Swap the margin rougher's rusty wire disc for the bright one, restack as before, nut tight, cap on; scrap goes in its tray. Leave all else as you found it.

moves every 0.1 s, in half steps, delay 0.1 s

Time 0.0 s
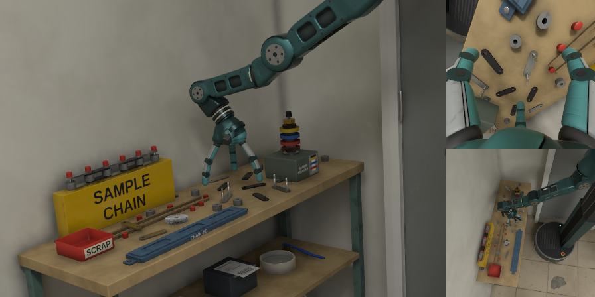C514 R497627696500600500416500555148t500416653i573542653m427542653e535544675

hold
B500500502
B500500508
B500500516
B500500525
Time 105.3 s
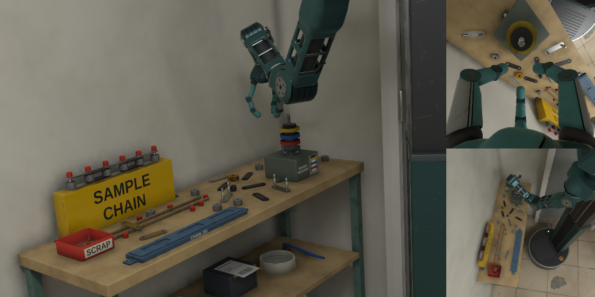C514 R525596743500600500458500409049t500467652i528516653m471516652e541565672

R427588497500482500500t500501501i499500500m501499500
R428588498501484502500t500502500i496497499m504498499
R432584498501484502500t500499501i502501501m498501501
R440578498501484502500
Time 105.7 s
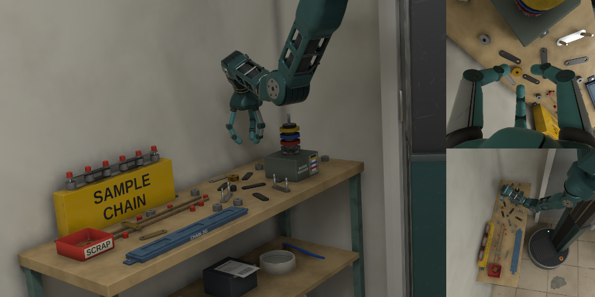C514 R509616743501600500470500405042t500470652i525514652m475514652e536565669

R451564498501488502500t500499500
R464550499501492502500
R478534500501494502500
R488522500501496502500
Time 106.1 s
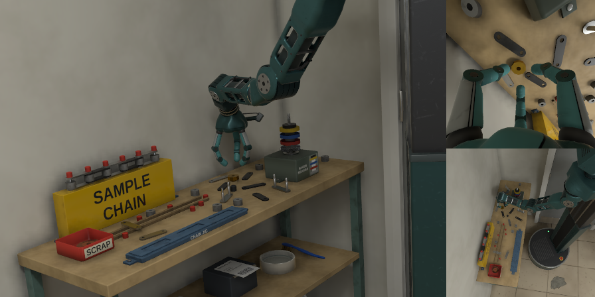C514 R498630742500600499479499402045t500469652i526515653m473515652e530561671

hold
R500502500
hold
hold
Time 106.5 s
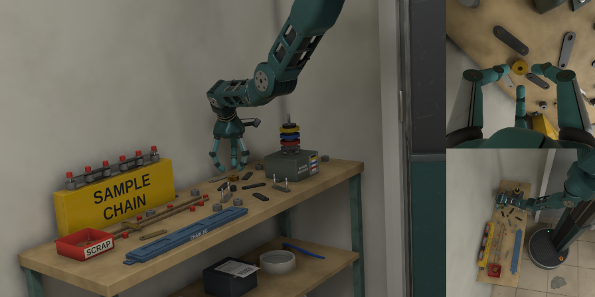C514 R496633742500600500481500402045t500469652i526515653m473515652e529560672

hold
R500512500
R500526500
R500532500
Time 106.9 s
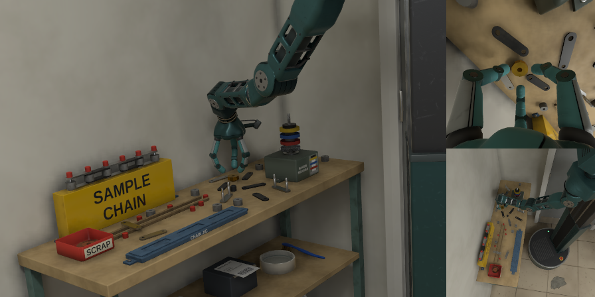C514 R496635742500600500481500402045t500469652i526515653m473515652e529560672

R499532503502500499500
R500526500
R499514498
R500506500
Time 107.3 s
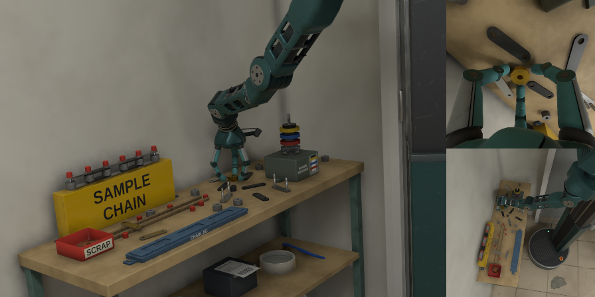C514 R496641742500600500481500402045t500469652i526515653m473515652e527556675

R500502500
hold
Rt500503500i498499500m502499500
Rt500505500i496498500m504498500
hold
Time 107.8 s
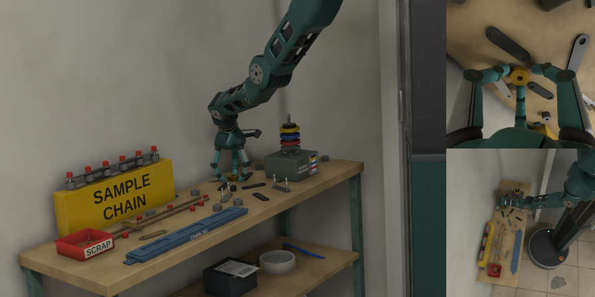C514 R496642742500600500481500402044t500470652i526515652m474515652e527556676

Rt500505500i496497500m504498500
Rt500505500i496497500m504498500
Rt500505500i496497500m504498500
Rt500501500i496497500m504497500
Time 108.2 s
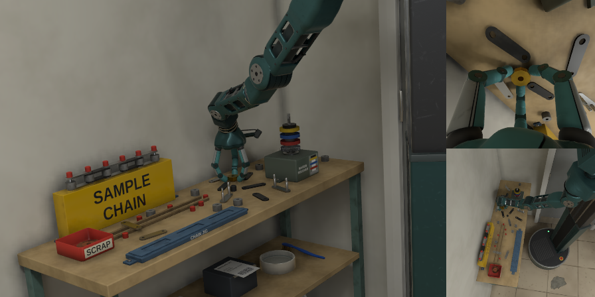C514 R496641742500600500481500402032t500477653i521512653m478513653e527556676

Rt500508496i490494495m510494495
Rt500523487i471483481m529483481
Rt500536477i459476464m541476464
Rt500537474i456474458m543475459
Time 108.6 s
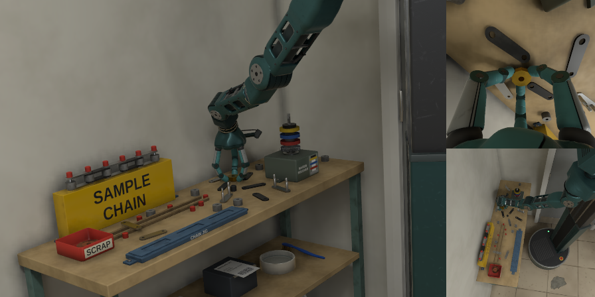C514 R496642742500600500481500402027t500479651i520511652m481511651e527556676

Rt500536475m542476461
Rt500535476m542476462
hold
hold
R500482500
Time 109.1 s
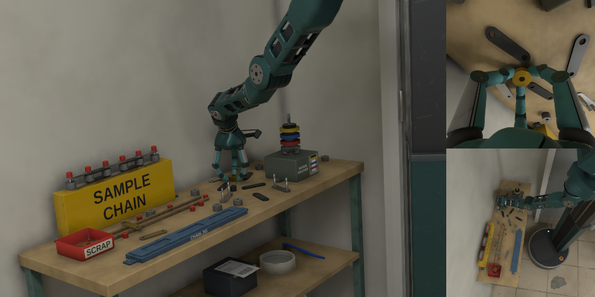C514 R496642742500600500481500402026t500480651i520512652m481511651e527556676

R501462502
R507444500500498500500
R517428501500496500500
R533418500500494500500
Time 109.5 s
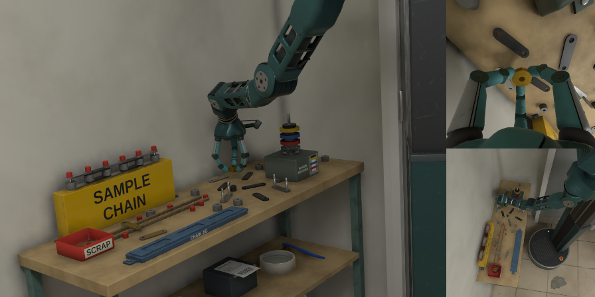C514 R498630742500600500482500402026t500480651i520512652m481511651e531562671

R548412500500492500500
R562412504500492500500
R570410505500494500500
R579414504497494499500
